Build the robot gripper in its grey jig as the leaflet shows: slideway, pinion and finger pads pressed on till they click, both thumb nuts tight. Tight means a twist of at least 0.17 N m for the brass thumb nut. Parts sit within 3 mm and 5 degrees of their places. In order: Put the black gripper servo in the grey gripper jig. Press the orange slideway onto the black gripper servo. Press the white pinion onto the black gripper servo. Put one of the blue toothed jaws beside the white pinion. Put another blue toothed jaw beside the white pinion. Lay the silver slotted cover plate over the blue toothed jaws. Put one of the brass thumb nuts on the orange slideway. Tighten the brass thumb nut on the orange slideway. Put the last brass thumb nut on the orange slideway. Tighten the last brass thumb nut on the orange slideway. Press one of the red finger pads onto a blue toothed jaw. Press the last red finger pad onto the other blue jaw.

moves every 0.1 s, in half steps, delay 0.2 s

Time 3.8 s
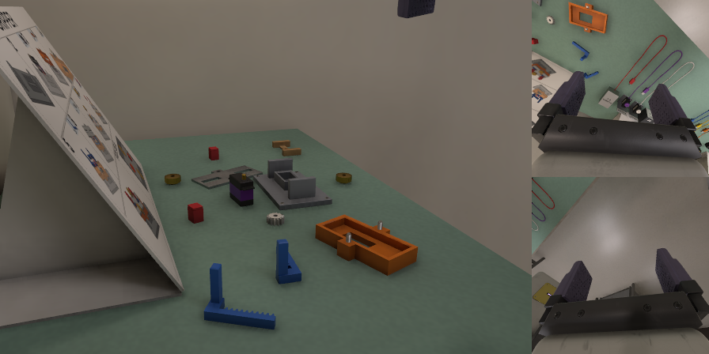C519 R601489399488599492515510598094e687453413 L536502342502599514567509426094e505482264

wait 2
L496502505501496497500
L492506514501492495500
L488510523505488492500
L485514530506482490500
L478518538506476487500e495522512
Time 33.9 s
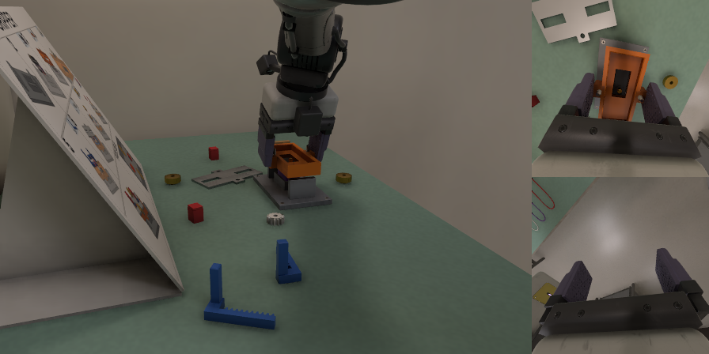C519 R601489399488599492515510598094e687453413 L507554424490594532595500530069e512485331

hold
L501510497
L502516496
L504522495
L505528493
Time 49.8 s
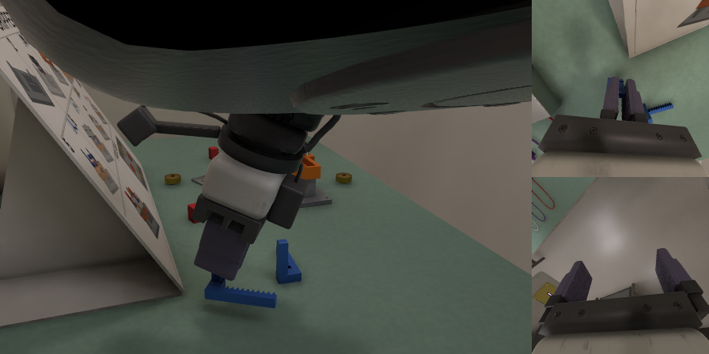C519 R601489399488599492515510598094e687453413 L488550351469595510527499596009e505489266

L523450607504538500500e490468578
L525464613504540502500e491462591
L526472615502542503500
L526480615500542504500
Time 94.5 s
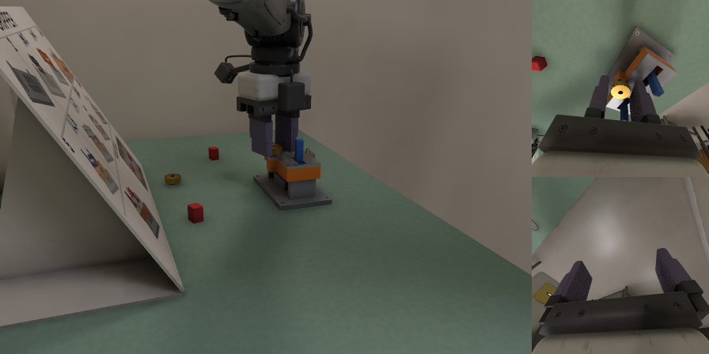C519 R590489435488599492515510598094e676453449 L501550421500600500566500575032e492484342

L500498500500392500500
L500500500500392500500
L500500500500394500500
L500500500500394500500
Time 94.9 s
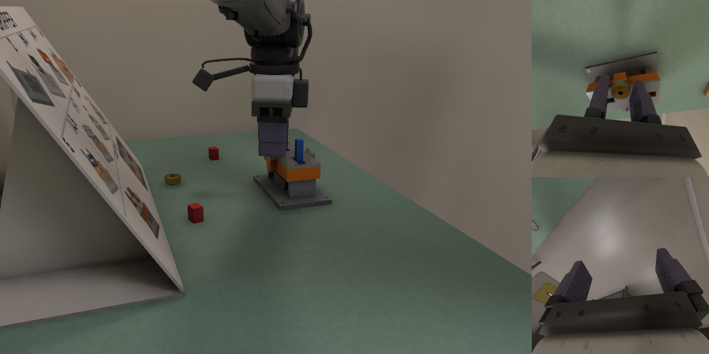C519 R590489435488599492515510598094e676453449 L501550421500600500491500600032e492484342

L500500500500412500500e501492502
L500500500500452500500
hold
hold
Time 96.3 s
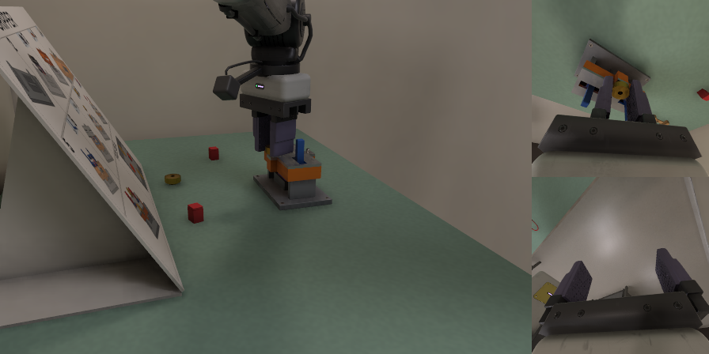C519 R590489435488599492515510598094e676454449 L501550421500600500444500583023e492483342

L500500500500606500500
L500502500500606500500e500500500
L500502500500606500500
L500500500500606500500
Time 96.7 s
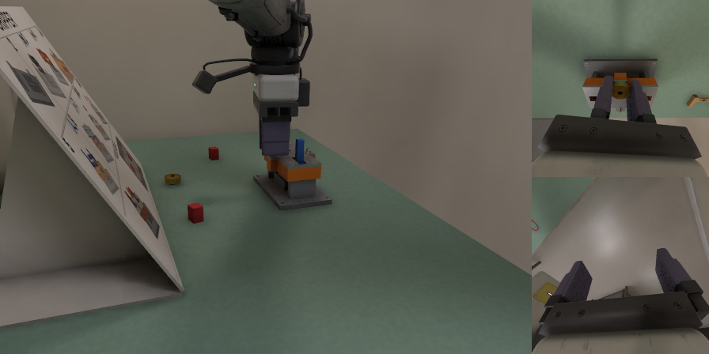C519 R590489435488599492515510598094e676453449 L501550421500600500519500598023e492484342

L500502500500606500500e500500500
L500502500500608500500
L500502500500608500500
L501502497501606502500e501496502
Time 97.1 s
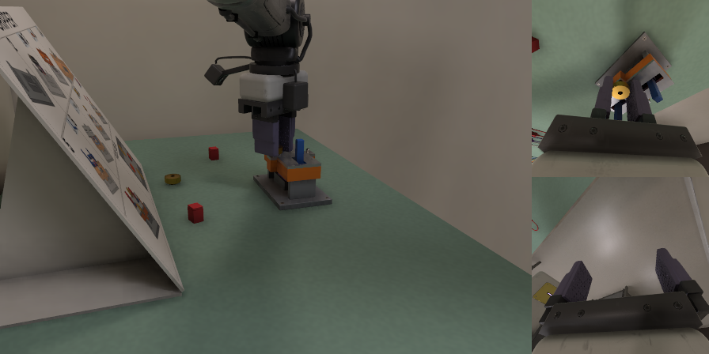C519 R590489435488599492515510598094e676453449 L501550421500600500579500562023e492484342

L501502497501606502500
L499502498500606500500
L500502500500606500500
L500502500498608501500
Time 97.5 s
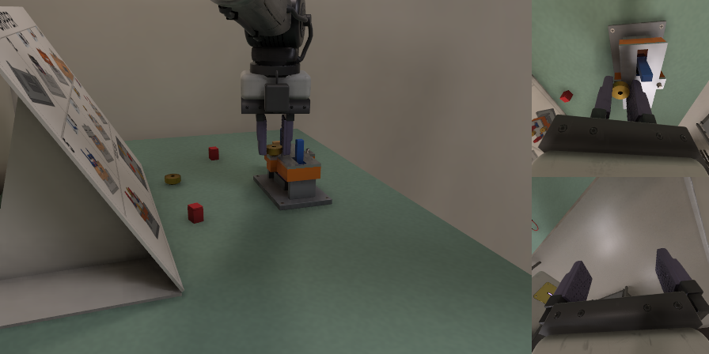C519 R590489435488599492515510598094e676454449 L501550421500600501599500485023e492484342

L500502500498608501500e500500500
L499502498500606500500
L499502498500606500500
L499502498500606500500e501494502
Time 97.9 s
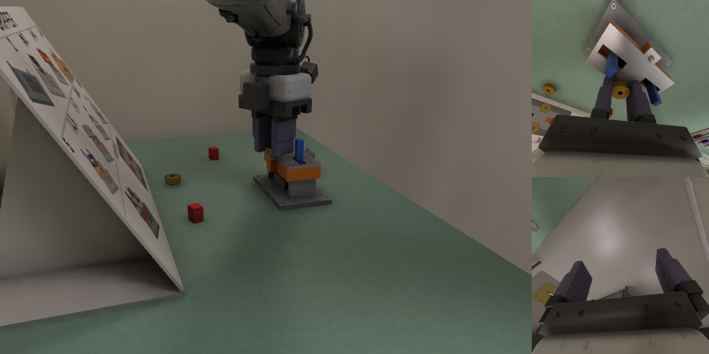C519 R590489435488599492515510598094e676453449 L501550421500600500548500412023e492485342

L500502500500608500500
L500502500498608501500
L500502500499608503500
L500502500500606500500
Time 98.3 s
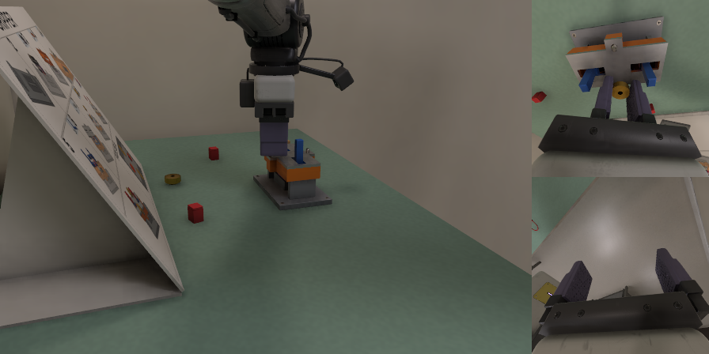C519 R590489435488599492515510598094e676454449 L501550421500600500478500402023e492484342

L499502498500606500500e500500500
L500502500500606500500
L500502500498602501500
L500502500500570500500
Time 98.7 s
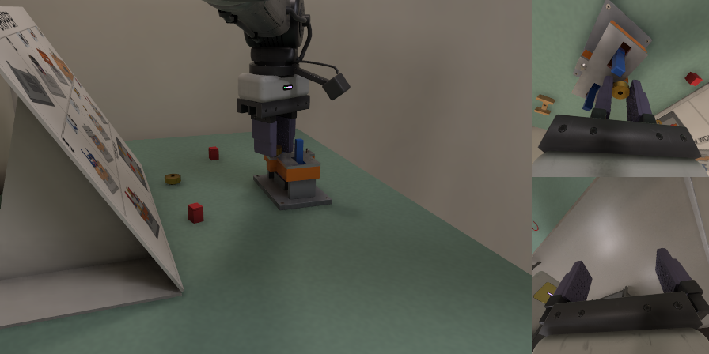C519 R590489435488599492515510598094e676453449 L501550421500600500409500458023e492485342

L500502500500528500500
hold
hold
L502502499501498502510
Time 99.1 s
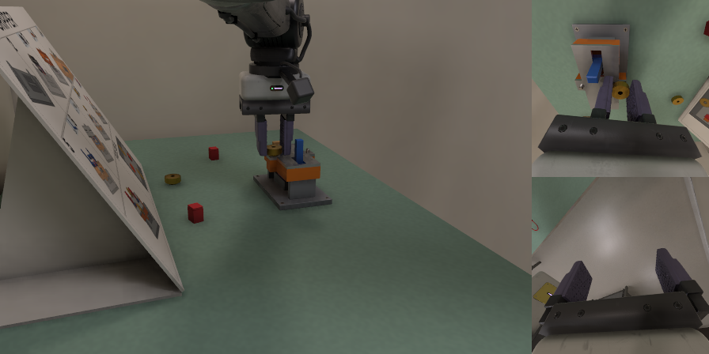C519 R590489435488599492515510598094e676453449 L501550421500600500401500488023e492485342

L502502499501498502509
hold
L500502500
hold
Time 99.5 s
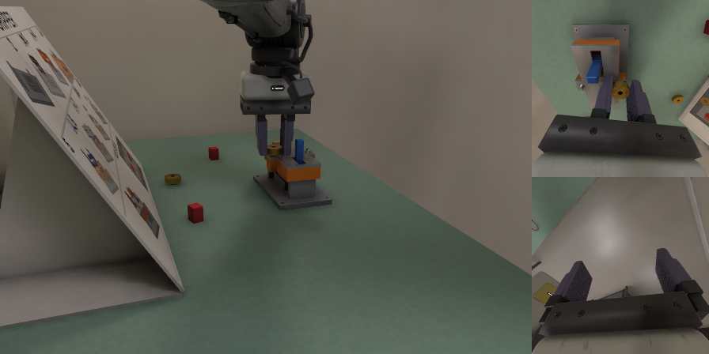C519 R590489435488599492515510598094e676453449 L501550421500600501401500488023e492485341

L500498500500500500500
L500498500500498500500
L500500500500462500500e501490502
L500500500500420500500
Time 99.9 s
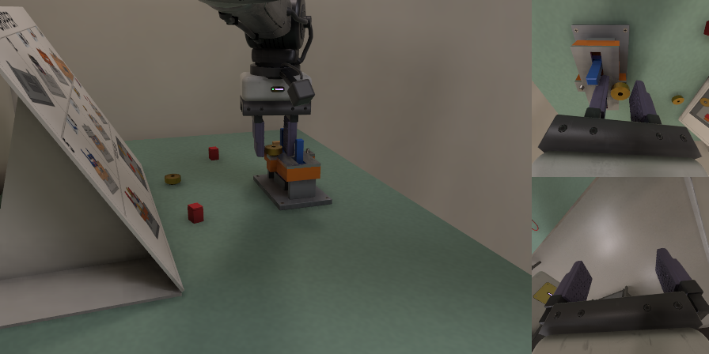C519 R590489435488599492515510598094e676453449 L501550421500600500401500488032e492485341

L498498501500400500500
L500500500500394500500
L500500500500392500500
L500502500500392500500e500500500
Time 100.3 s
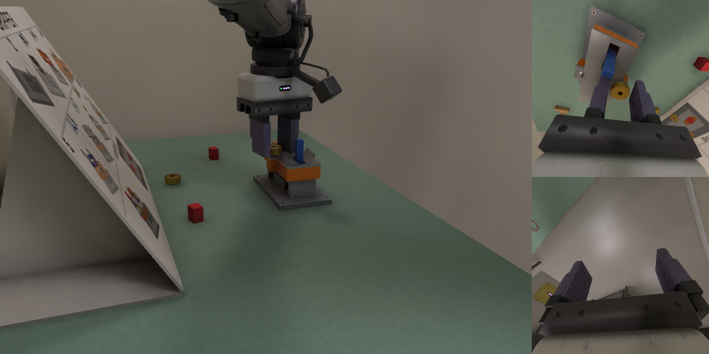C519 R590489435488599492515510598094e676453449 L501550421500600500425500434032e492485342

L500500500500392500500
L500500500502394499500
L500500500502394499500e501494502
L500500500500394500500
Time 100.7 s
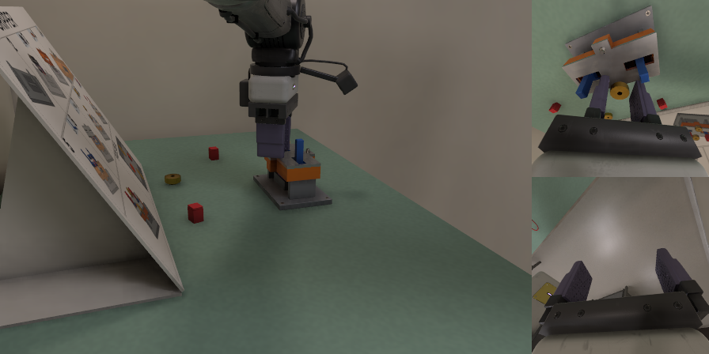C519 R590489435488599492515510598094e676453449 L501550421500600500498500400032e492485342

L500498500500394500500
L500500500500394500500
L500500500500394500500
L500500500500392500500e500498500
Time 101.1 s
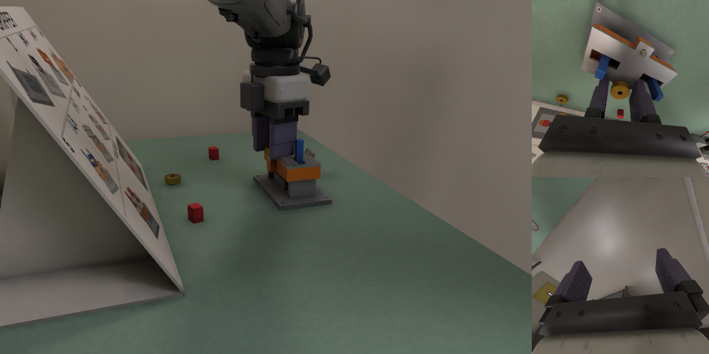C519 R590489435488599492515510598094e676453449 L501550421500600500571500429032e492485342

L500500500500392500500
L500500500500394500500
L500502500500394500500e501494502
L500500500500394500500
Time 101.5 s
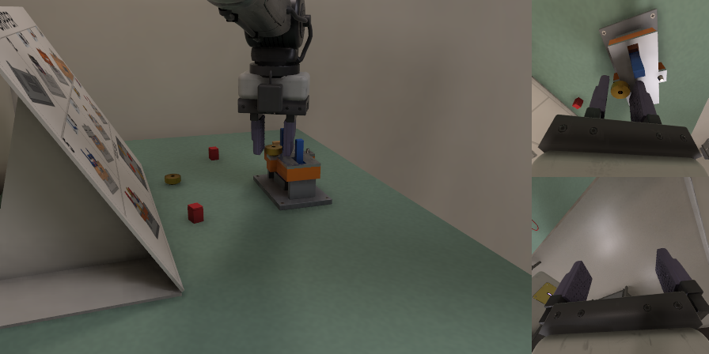C519 R590489435488599492515510598094e676453449 L501550421500600500599500514032e492485342

L500498500500394500500
L500500500500394500500
L500500500500392500500
L500500500500394500500e500498500
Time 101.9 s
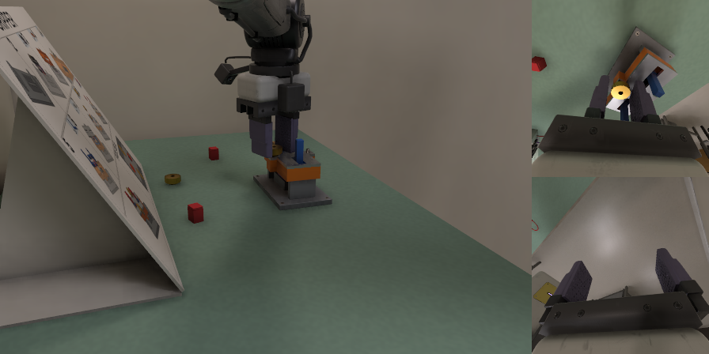C519 R590489435488599492515510598094e676453449 L501550421500600500558500581032e492484342

L500500500500394500500
L500500500500394500500
L500502500500392500500e501494502
L502500499500396500500
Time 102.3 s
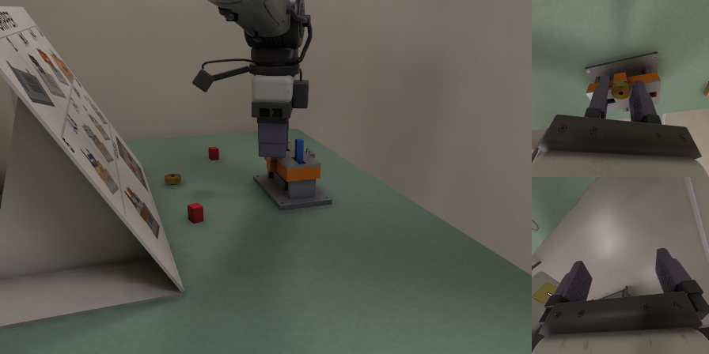C519 R590489435488599492515510598094e676453449 L501550421500600500491500600032e492484342

L500498500500430500500
L500500500
L500500500500496500500
hold
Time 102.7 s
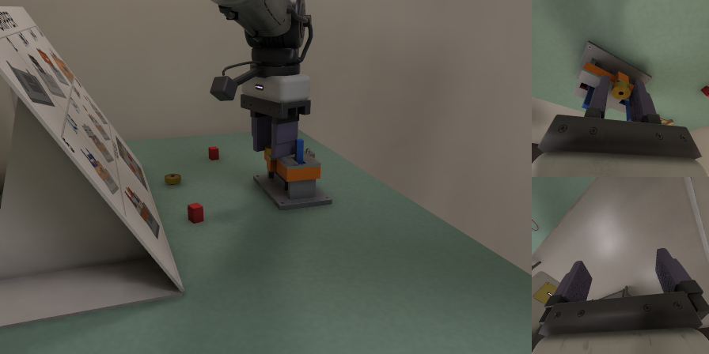C519 R590489435488599492515510598094e676453449 L501550421500600500434500576032e492484342

L500500500500500500468
hold
hold
hold
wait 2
